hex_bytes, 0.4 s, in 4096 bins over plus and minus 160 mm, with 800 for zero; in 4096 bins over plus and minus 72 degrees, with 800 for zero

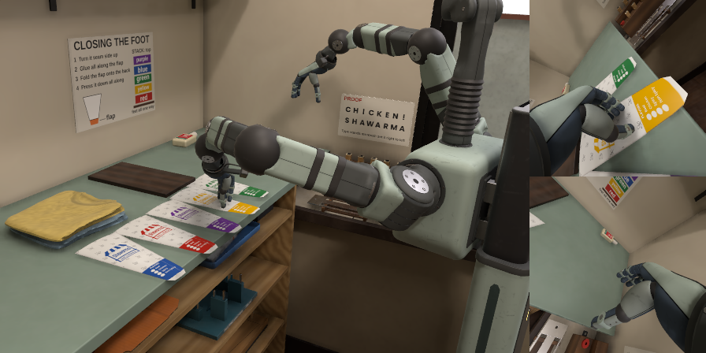R 142 303 1530, 0 100 0, -77 0 64, 79, tips 13 -6 104, 18 86 105, 3 86 105, -10 86 102. L -79 518 1193, 0 100 2, -21 2 -98, 27, tips 13 -19 105, 17 -59 106, 3 -59 105, -11 -60 102. Base. Camera 1331, 2 35 94, 100 -4 0

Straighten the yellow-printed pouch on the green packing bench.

7FC7FF80080080080003080080080080080080080080080080080080094185682B8037FA7EBAC9800800800800800800800800800800800800800800800
